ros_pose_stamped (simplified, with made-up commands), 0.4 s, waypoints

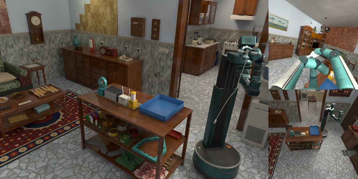R 452 -296 765, 7 -97 25, -96 -13 -25, 20, tips 0 30 107, 11 6 149, -11 6 150. Base. Camera 1802 -1218 1040, -92 9 -39, 9 100 3
pose: {position: {x: 0.4524, y: -0.2961, z: 0.7653}, orientation: {x: 0.389, y: -0.473, z: 0.644, w: 0.459}}
gripper: {position: 0.0202}
thumb: {thumb_x: 0.0000, thumb_y: 0.0299, thumb_z: 0.1068}
index: {index_x: 0.0108, index_y: 0.0062, index_z: 0.1495}
middle: {middle_x: -0.0112, middle_y: 0.0065, middle_z: 0.1497}
base: {forward: 0.0000, left: 0.0000, turn_left: 0.000}

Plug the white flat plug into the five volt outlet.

pose: {position: {x: 0.4535, y: -0.2961, z: 0.7649}, orientation: {x: 0.389, y: -0.473, z: 0.644, w: 0.459}}
gripper: {position: 0.0227}
thumb: {thumb_x: 0.0000, thumb_y: 0.0298, thumb_z: 0.1068}
index: {index_x: -0.0127, index_y: -0.0075, index_z: 0.1312}
middle: {middle_x: 0.0125, middle_y: -0.0074, middle_z: 0.1313}
base: {forward: 0.0154, left: -0.0002, turn_left: -0.027}
